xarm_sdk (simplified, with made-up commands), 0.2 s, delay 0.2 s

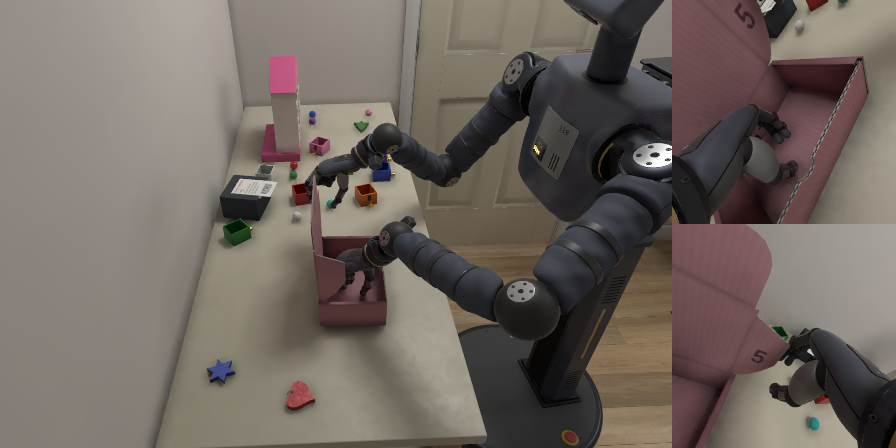R 584 -167 139, 28 8 -96, 93 -27 25, 36, tips 15 22 125, 24 72 126, 6 72 125, -10 40 66, -21 39 59. L 544 23 17, 4 3 -100, -75 66 -1, 34, tips 13 -20 124, 23 -70 125, 6 -68 124, -10 -40 59, -21 -40 53. Base. Camera 699 831 849, -11 -78 -62, -99 16 -2
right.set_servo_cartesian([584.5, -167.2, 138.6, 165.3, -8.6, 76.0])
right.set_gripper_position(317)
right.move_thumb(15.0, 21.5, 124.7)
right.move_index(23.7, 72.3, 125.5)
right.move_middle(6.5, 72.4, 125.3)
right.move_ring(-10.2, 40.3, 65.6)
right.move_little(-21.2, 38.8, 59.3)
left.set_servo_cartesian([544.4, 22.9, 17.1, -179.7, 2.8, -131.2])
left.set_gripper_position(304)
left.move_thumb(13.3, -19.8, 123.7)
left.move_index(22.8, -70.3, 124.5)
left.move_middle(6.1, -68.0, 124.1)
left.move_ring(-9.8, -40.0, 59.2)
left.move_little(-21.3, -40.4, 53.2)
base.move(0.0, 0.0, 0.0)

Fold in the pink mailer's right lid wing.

right.set_servo_cartesian([555.3, -142.6, 132.4, 161.8, -13.8, 75.6])
right.move_thumb(15.1, 21.4, 124.8)
right.move_index(24.0, 72.3, 125.7)
right.move_middle(6.7, 72.3, 125.5)
right.move_ring(-10.4, 40.4, 65.9)
right.move_little(-20.8, 38.8, 59.3)
left.set_servo_cartesian([543.5, 26.3, -4.1, -180.2, 2.9, -131.2])
left.set_gripper_position(176)
left.move_thumb(15.7, -31.0, 122.6)
left.move_index(23.2, -67.7, 124.4)
left.move_middle(6.1, -67.5, 124.1)
left.move_ring(-9.8, -41.0, 57.4)
left.move_little(-21.4, -41.7, 51.4)
